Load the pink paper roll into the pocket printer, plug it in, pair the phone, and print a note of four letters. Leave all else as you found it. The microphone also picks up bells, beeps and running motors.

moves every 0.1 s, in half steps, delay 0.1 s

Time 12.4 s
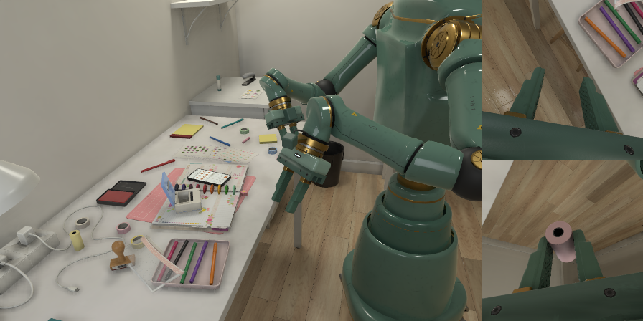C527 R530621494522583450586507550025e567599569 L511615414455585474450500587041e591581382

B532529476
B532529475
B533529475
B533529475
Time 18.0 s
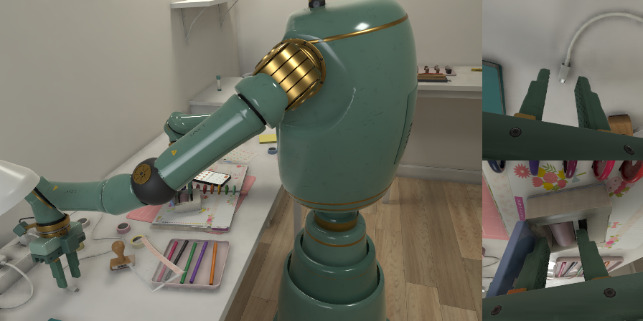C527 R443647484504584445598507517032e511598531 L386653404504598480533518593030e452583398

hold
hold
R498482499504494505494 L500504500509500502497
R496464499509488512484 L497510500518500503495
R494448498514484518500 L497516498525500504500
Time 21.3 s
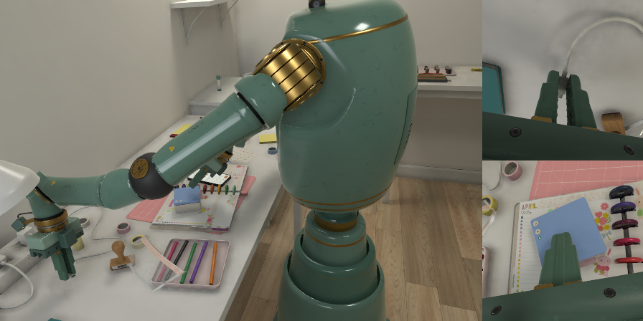C527 R451641484431571489498514599000e526605551 L384652406505598480534517592011e450582401

R509518502500500500530
R502490501503498502500
R494466498505494506540
R474466495510488513540
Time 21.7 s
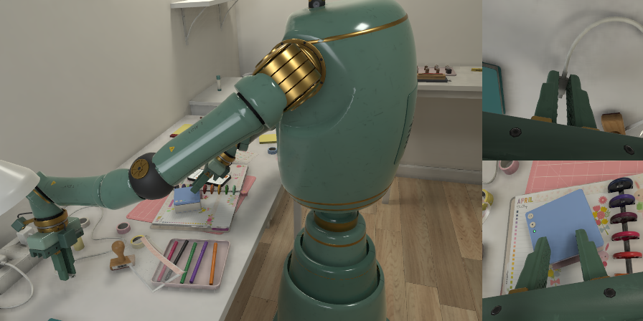C527 R451642484430570489497512599042e528605552 L384652406505598480534517592011e450582401

R458482493514482518540
R458494493514482518529
R468498496512486514500
R484498498
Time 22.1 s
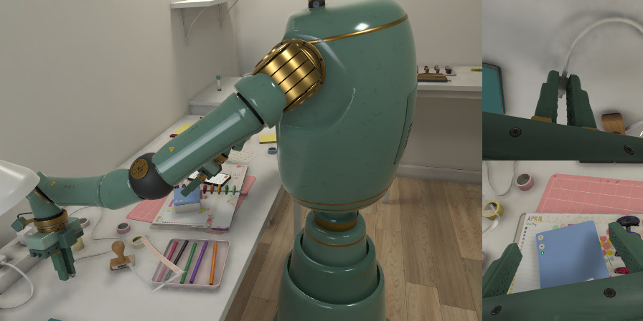C527 R444639483424563487485502599100e523602553 L384652406505598480534518592011e450582401

R496498499500498503500
R501500498
hold
hold
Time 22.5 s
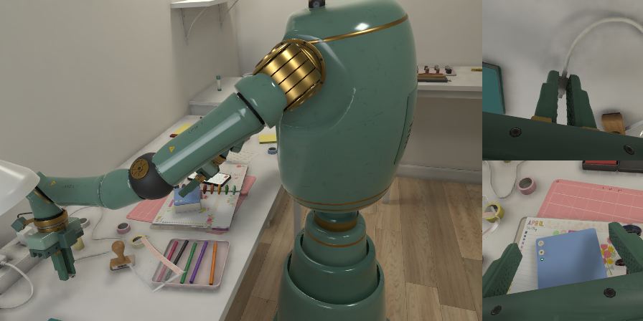C527 R442639482422562486483500599100e522601553 L384652406505598480534517592011e450582401

hold
R502514501 L498474503500500507500
R502530501500502500497 L496446509498502516500
R503536500 L493418515499502524500
R501532498502502501500 L494402521502502527500
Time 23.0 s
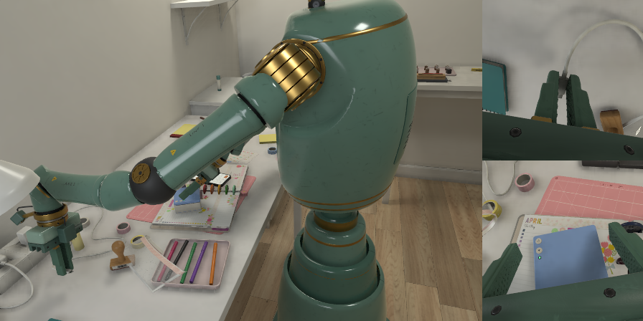C527 R442642483422562487483500599096e522602552 L384646407499598479534520592011e452583396

R502530501 L495392526505502526500
R503526500 L499390532506502525500
R502514501 L502392537509500522500
R502504501500500500479 L509396544511498518500e496484489
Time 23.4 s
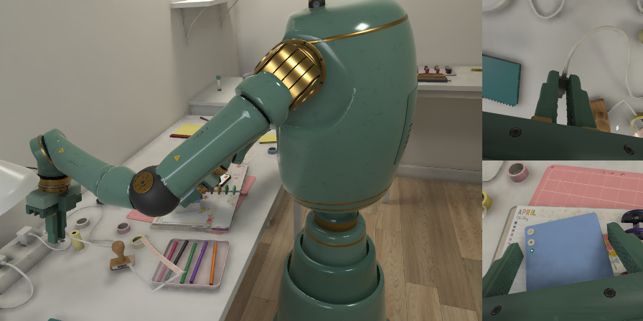C527 R443649482422561488484500599097e523603550 L383625413480596482531524592011e455581385

L518410559513496515500
L530428576516492512500
L542454590518488506500
L550480599519486502500
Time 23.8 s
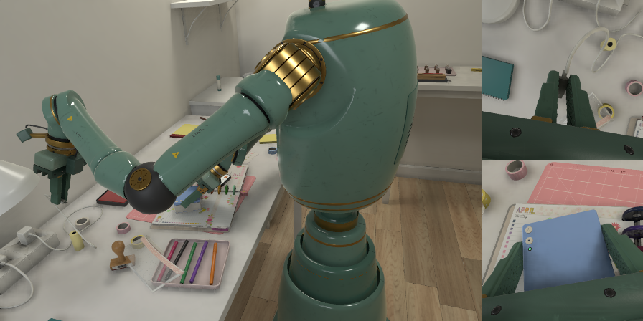C527 R443649482422561488484500599085e523603550 L386607425469594490525519595011e454579384

L555496602520484500500
L555502602520484500500e494516541
R500498500 L557504604518484499500e494518548
L557506604518484499500e494516551
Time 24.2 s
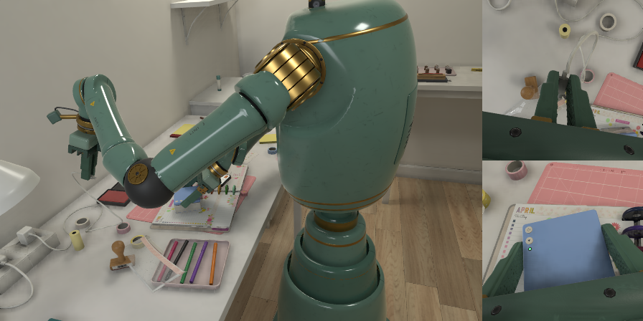C527 R443649482422561488484500599085e523603550 L397604445468595499514506599011e452580391

L556510601517484498500e497516553
L554520597515484497500e501520558
L551542589512484491500e508528559
L545564577508484486500e515536557
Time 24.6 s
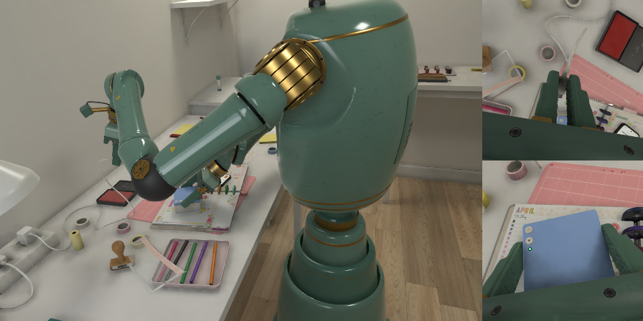C527 R443649482422561488484500599085e523603550 L409607467469595506502495600011e451584402

L537584561503486482500
L530598543500490480500
L523604530497492480500
L520608523496492479500
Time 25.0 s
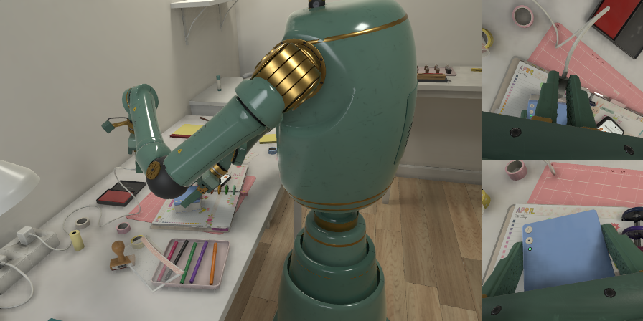C527 R443649482422561488484500599085e523603550 L416624480480598505491493599011e455591413

L519606517494494478500
L520600513496496479500
L517576508497498485500
L513552503497500490500
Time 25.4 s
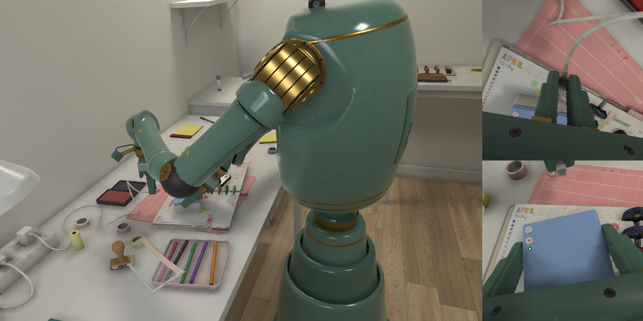C527 R443649482422562488484500599085e523603550 L421648484497600500484499599011e460596423

L508526499
hold
L501500498
hold
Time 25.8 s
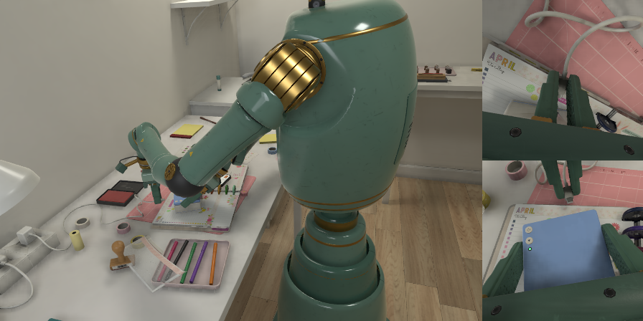C527 R443649482422561488484500599085e523603550 L422653485500600500485500599011e461597424

hold
hold
R501496498
hold
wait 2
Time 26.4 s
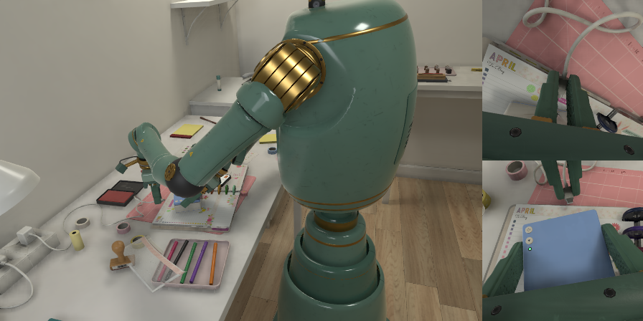C527 R443649482422562488484500599085e523603550 L422653484500600500485500599011e461597423

L517506508501502496500
L532510511500504490500
R502498501 L534510511499504492500
L524504505
L514500501
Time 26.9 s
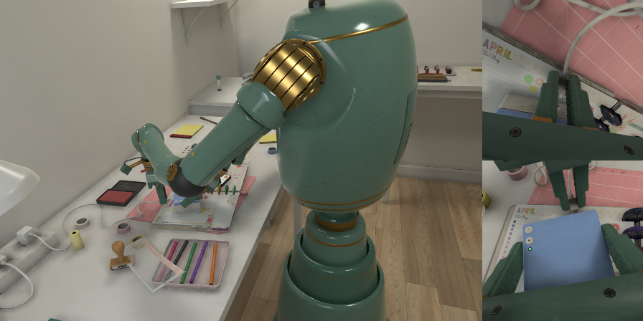C527 R443649482422561488484500599085e523603550 L427655486505600499487501599011e462598425

L506498499501500498500
hold
L500500500
hold
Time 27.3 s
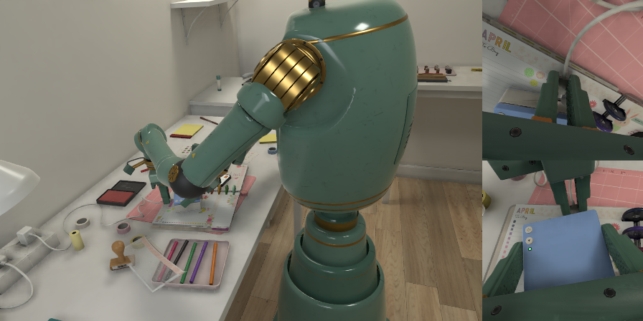C527 R443649482422561488484500599085e523603550 L429655486506600500487501599011e463598424

L504500501
L509500502
L510500503
L509500502
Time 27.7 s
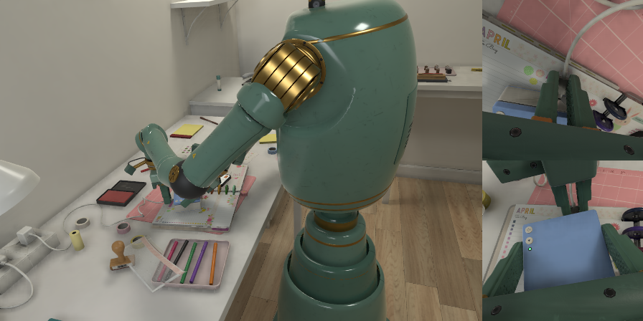C527 R443649482422562488484500599085e523603550 L430655487505600500487501599011e463599424

L507500498
L505500496
R498498499499500502500 L504500495
L504500495
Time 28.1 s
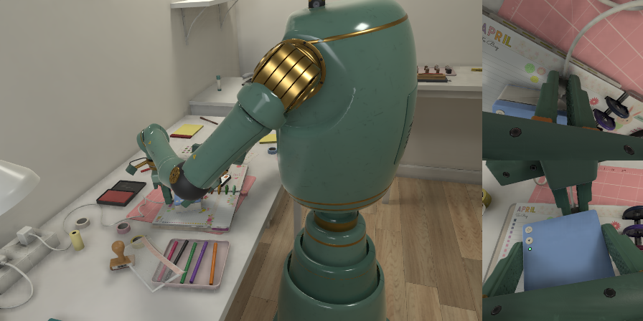C527 R443649482423562488484500599085e523603550 L430655487505600500487501599011e463599424

hold
L504498498
R496496502 L504498501
R495496504 L505500504
R493498502 L506500505
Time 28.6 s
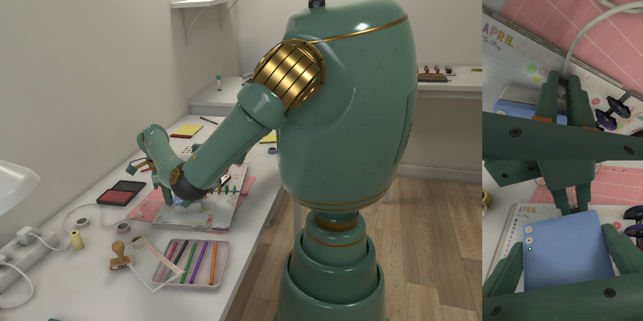C527 R443649482422562487484501599085e523603550 L431655486505600500487501599011e463599423

L506500505
R493496500 L509498504
R491496498 L510498503
hold
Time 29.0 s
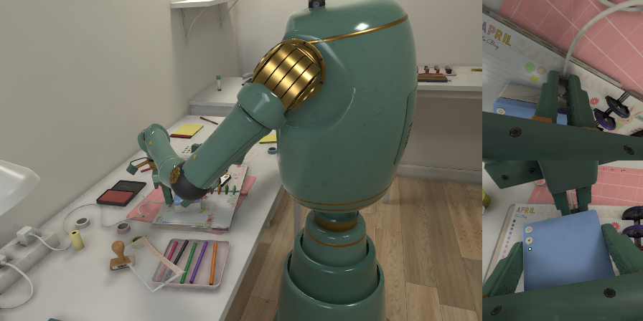C527 R443649482423562488485500599085e523603550 L431655487504600499487501599011e463599424

hold
hold
L512500504
R490496500 L515500504
L516498505
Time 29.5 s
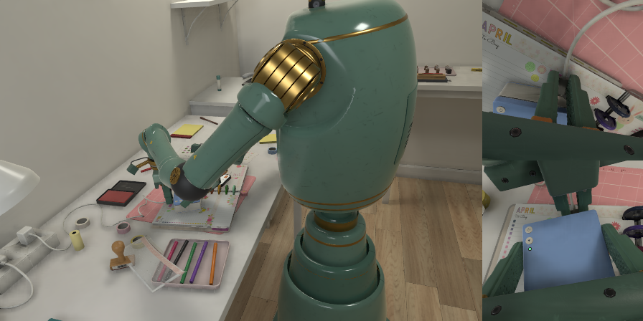C527 R442649482423563488485500599085e523603550 L431655487504600499487501599011e464599424

R491496498 L515500504
Le509506504
hold
R493496500 L509500504
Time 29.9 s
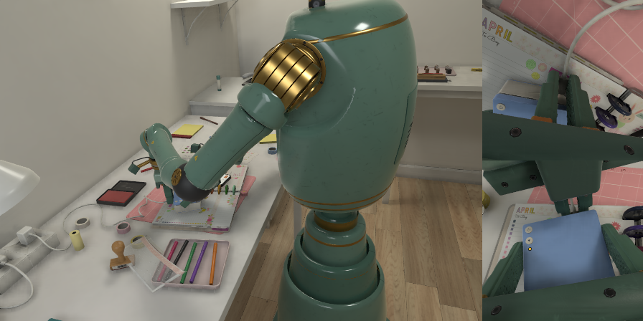C527 R443649482423563488485500599085e523603550 L432655487503600499487501599011e464600423

R494496501 L505500504
R497496500 L502500501
R503496500 L500500500
L497500500
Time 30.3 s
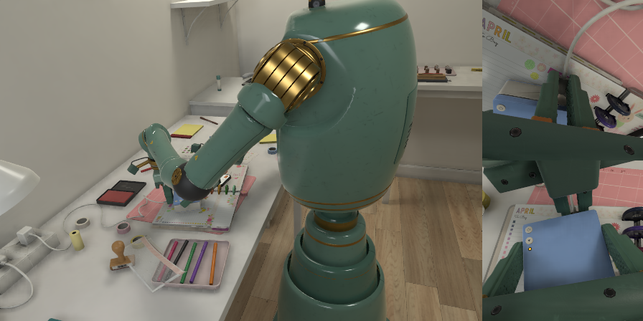C527 R442649482423562488485500599085e523603550 L432655487505600500487501599011e464600424

L496500499
L494500498
hold
hold
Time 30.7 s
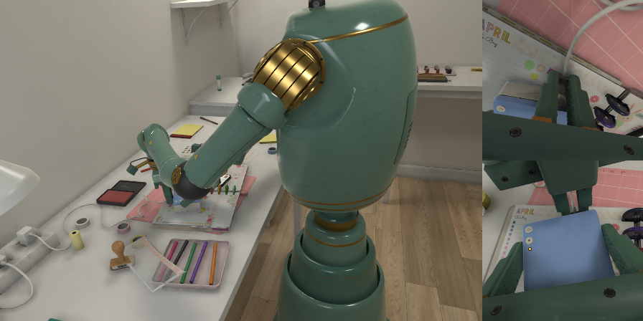C527 R442649482422561488484500599085e523603550 L431655487506600500487501599011e464600424

hold
R500498500
hold
R503498500
hold
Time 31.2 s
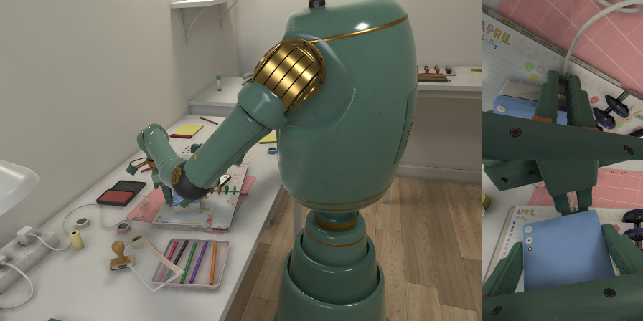C527 R442649482422561487484500599085e523603550 L431655487506600500487501599011e464600424

R500498500
hold
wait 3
R503498500500500500510 L503498500499500502510
R503498500500500500513 L504498501499500502511
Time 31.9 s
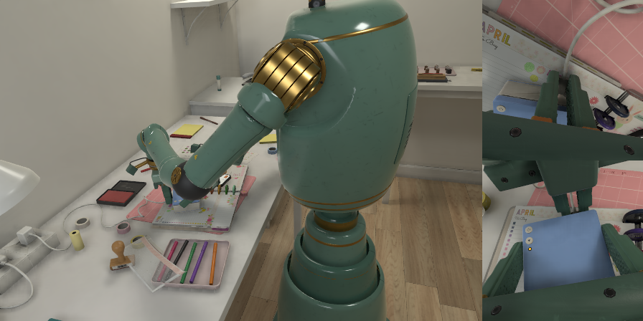C527 R442649482422561487484500599085e523603550 L431655487506600500487501599011e464600424

R504498501 L506498502
R507492500 L504494501
R510474500 L500474500
R514456505503500500490 L495448496500502500505
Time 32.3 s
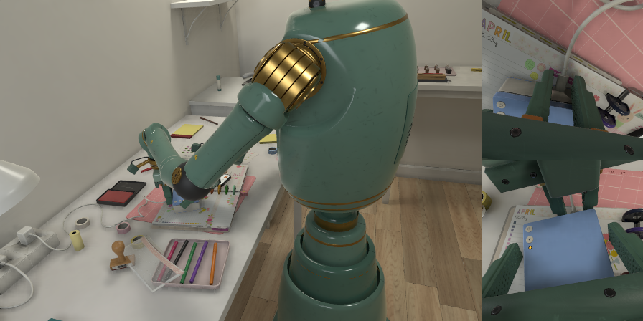C527 R443648482422561487484500599098e523603550 L432655487505600499487501599022e464600424

R519448525508494496500 L490424487500504503500
R524450544516488492485 L486414472501506508503
R527464561521482489500 L482428444501512518500
R528478569527480485479 L477450417502516527503
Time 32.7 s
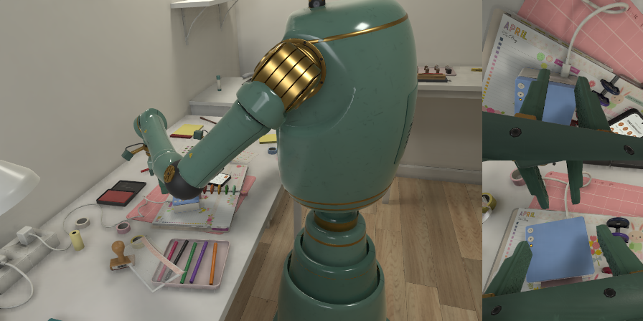C527 R447637489425565488478493597073e524597561 L429639483500600500491500600030e459596416

R527496573528480483500 L476466403503520530500
R526508575527478485479 L477472402501522531503e522502396
R525516577527478485500 L477474402499522532500e530500395
R525518577527478485479 L478474403499520532503
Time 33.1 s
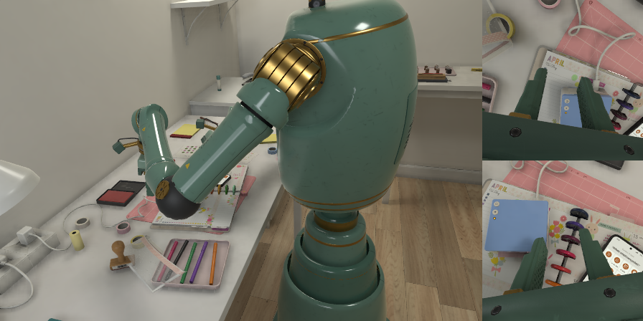C527 R452637502433573490464480591031e525590571 L425633466481598503504497600036e462596399

R526520575527480485500 L478474403501520531500
R524518571525480484491 L479476409503520530500
R519514557520484487500 L483480427500516523500
R514510541514490491500 L489484449499512517500
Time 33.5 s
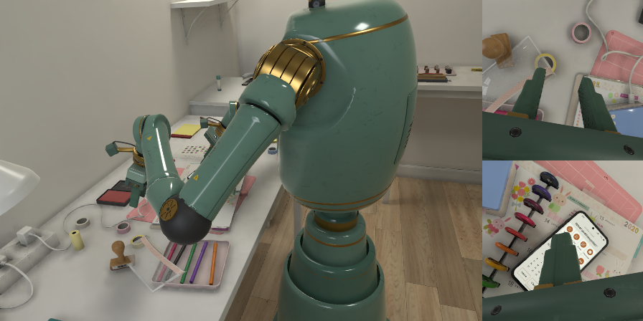C527 R457641518442581495448468580000e527581581 L420627446461592509519498598039e469591376

R509506522 L494492475500506510500
R502500507 L499498492
R500498500500500500500 L501500498500500500500
hold
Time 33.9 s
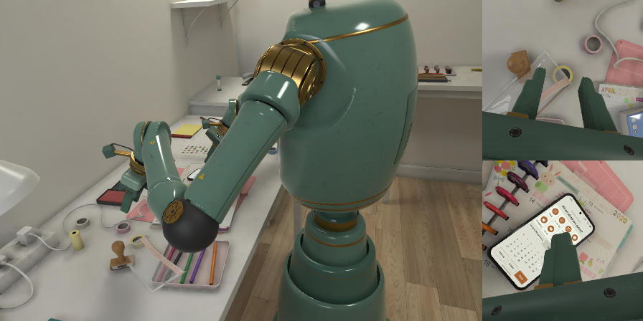C527 R459642524446584497443466575000e529579583 L419625439454588511524500597039e473587367

R500502500
R500516500
R503532500502498501500
R503538500
R503534500 L500498500
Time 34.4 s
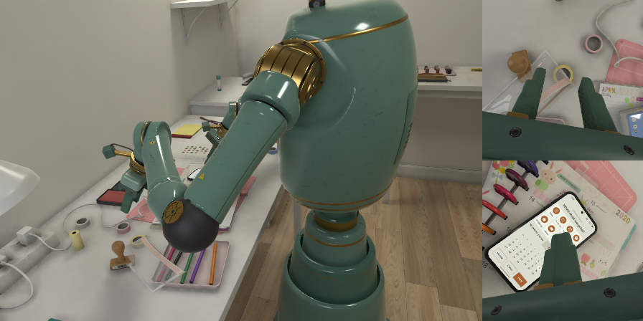C527 R459646524445584497443465574000e529580583 L419625439454588511524500597039e473587367

R503528500
R503522500501500498500
R502512501
R500500500500500500500
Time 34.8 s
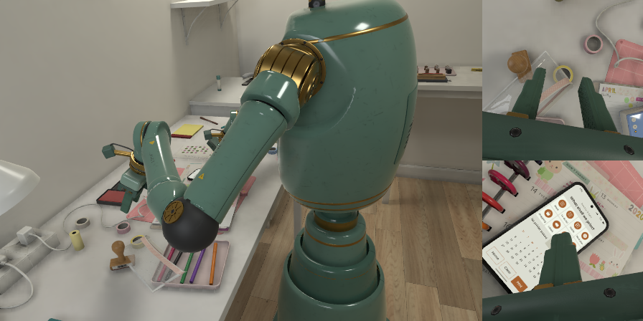C527 R459652523446584498443465574000e529583581 L419625439454588511524500597039e472587367

R500484500
R500468500
R500474500
hold
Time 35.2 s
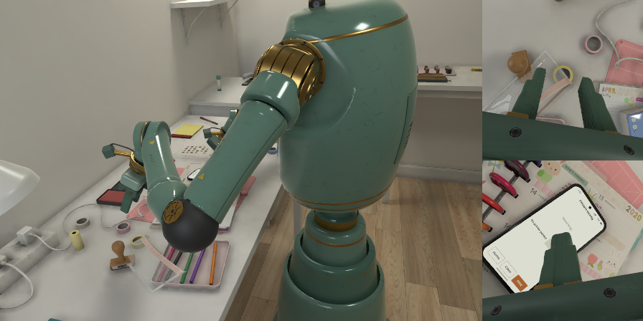C527 R459649523446584498443465574000e529582582 L419625439454588511524500597039e472587367

R500498500
hold
hold
hold
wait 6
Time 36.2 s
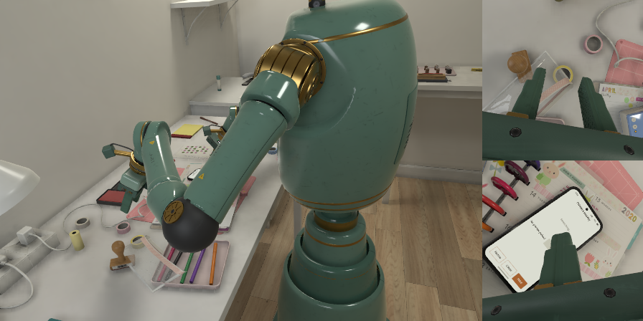C527 R459648523446584498443465574000e529581582 L419625439454588511524500597039e472587367

hold
hold
R485502506
R470504513
R458506518
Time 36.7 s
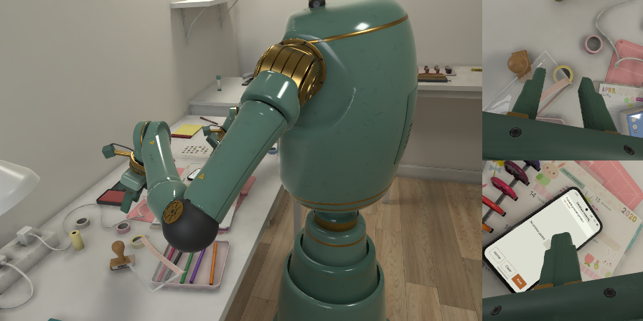C527 R458648524446584498443465574000e528581582 L419625439454588511524500597039e472587367

R454508520
R459506517
R470504513
R485510506
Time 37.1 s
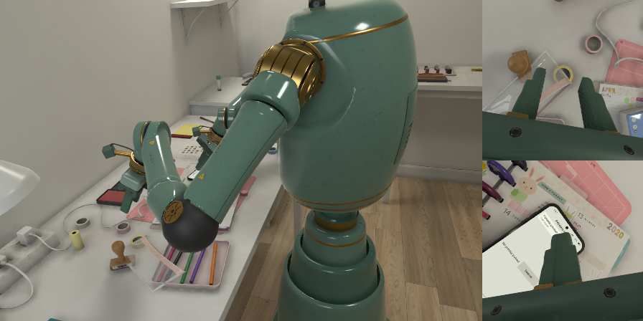C527 R449650528446584498443465574000e525579580 L419625439454588511524500597039e472587367

R495516504
R502514501
R503504500
R503492500
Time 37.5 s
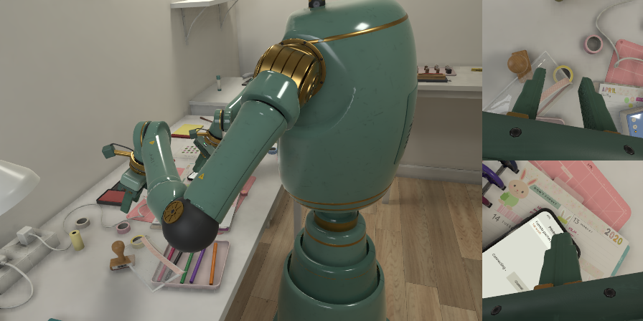C527 R447652529446584498443465574000e524580579 L419625439454588511524500597039e472587367

R506484499
R520480497
R540484493
R546488492
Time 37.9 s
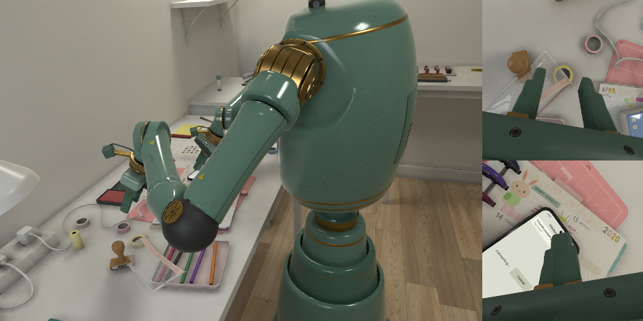C527 R448650528446584498443465574000e525579580 L419625439454588511524500597039e472587367

R540492493
R524494495
hold
hold
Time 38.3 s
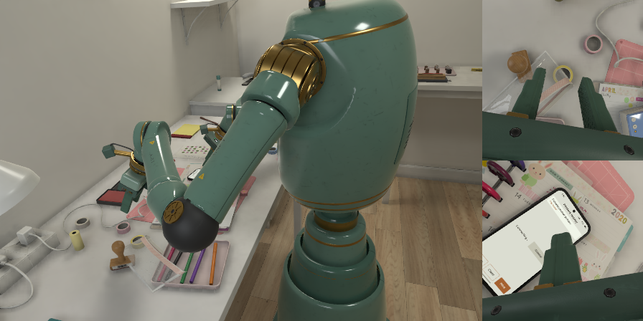C527 R456648527446584498443465574000e529579583 L419625439454588511524500597039e472587367

hold
hold
hold
hold
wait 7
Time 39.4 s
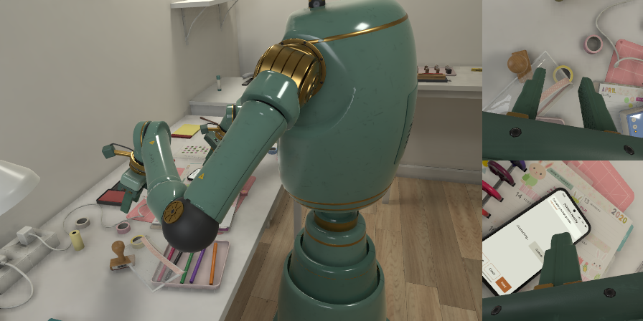C527 R456648527446584498443465574000e529579583 L419625439454588511524500597039e472587367

R500510500499502502500
R501518498
R501522498
R502520501
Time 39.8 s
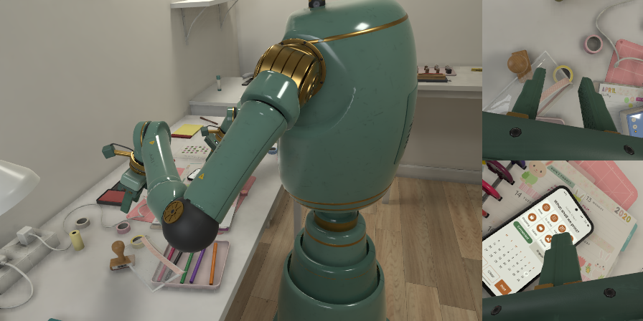C527 R456650527445584498444465575000e529580582 L419625439454588511524500597039e472587367

R502512501
hold
R502494501
R503486500
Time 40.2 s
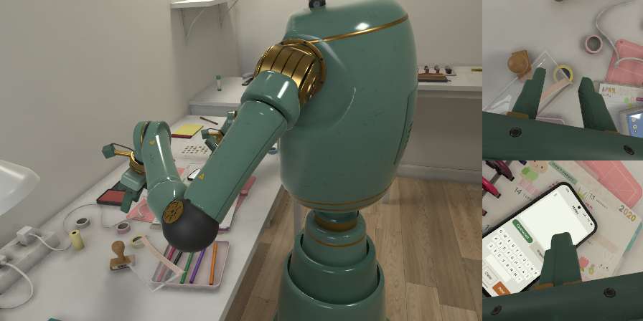C527 R457652527445583498444465575000e529582582 L419625439454588511524500597039e472587367

R512486491
R525490481
R536494472
R540496470
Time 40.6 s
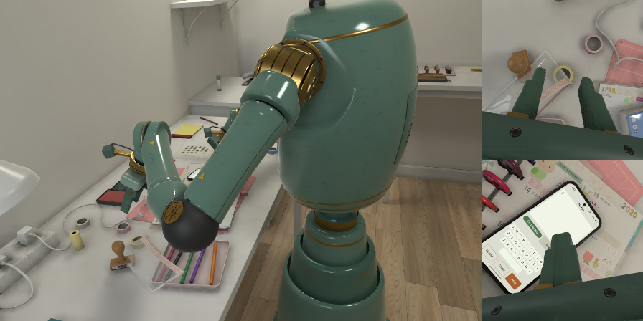C527 R460650525445583498444465575000e530581582 L419625439454588511524500597039e472587367

R535496474
R526496482
R516500489
hold
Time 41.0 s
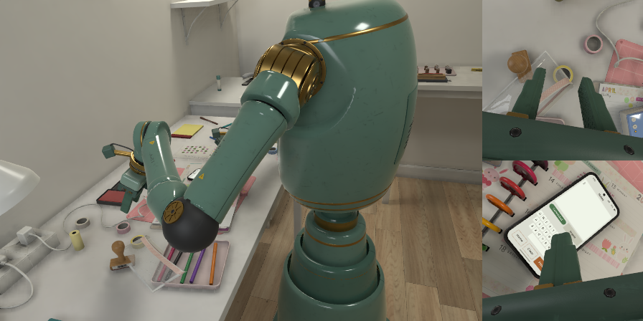C527 R467649520445583498444465575000e532584582 L419625439454588511524500597039e472587367

hold
R500498500
hold
R500502500500500497500
R498508499
R498514499
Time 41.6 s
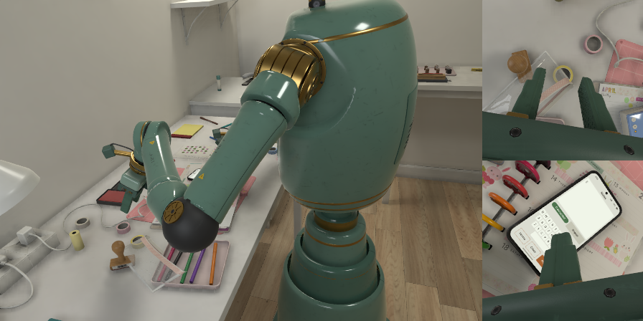C527 R467650520446584498443465575000e532584582 L419625439454588511524500597039e472587367

R500518500
R502512501
R503502500
R503494500
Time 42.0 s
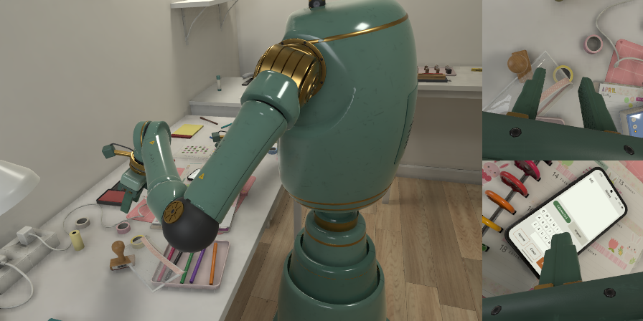C527 R466652520446584498443465575000e532585581 L419625439454588511524500597039e472587367

R499486502
R485486506
R475494513
R480508510
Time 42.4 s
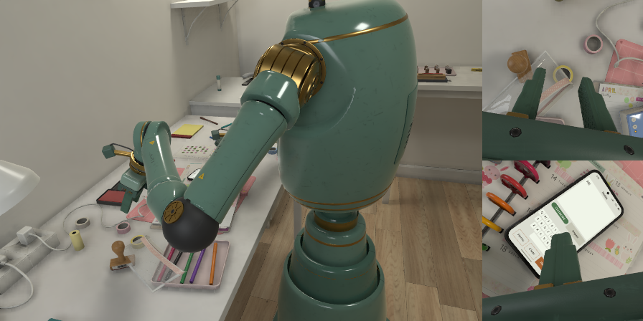C527 R466650520446584498443466575000e531584581 L419625439454588511524500597039e472587367

R494516505
R502512501
R503502500
R502494501
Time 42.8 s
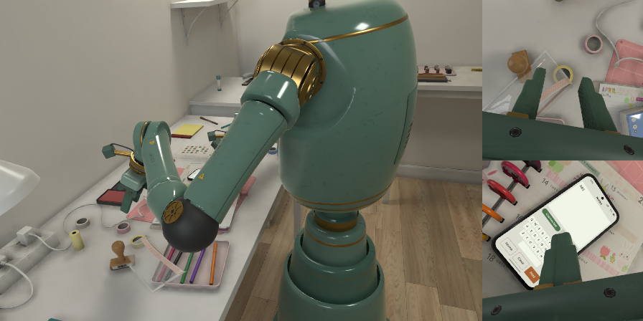C527 R463652521446584498443466575000e530584581 L419625439454588511524500597039e472587367

R502486501
R511486506
R521494506
R516508505
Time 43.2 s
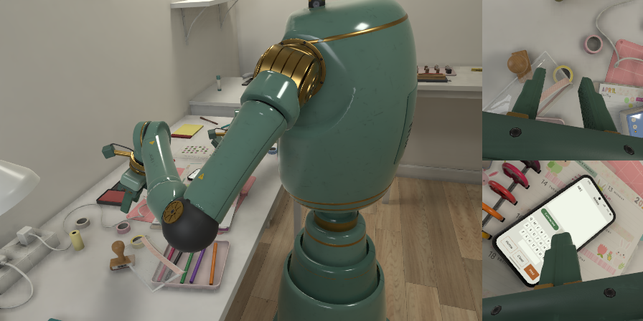C527 R464650522446584498443466575000e531583582 L419625439454588511524500597039e472587367

R508516503
R502514501
R501504498
R500494500
